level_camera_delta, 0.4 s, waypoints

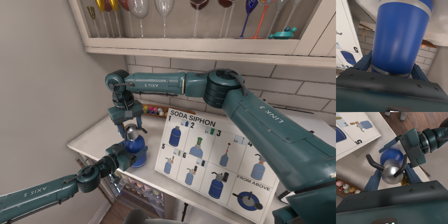R -151 325 341, 1 100 -1, -77 0 -64, 63. L -145 420 350, 52 21 83, -85 -1 53, 90. Base. Camera 527, 0 56 83, 100 0 0

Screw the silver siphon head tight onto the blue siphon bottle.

R500504500500500500477 L500500500500500500485 B500500500
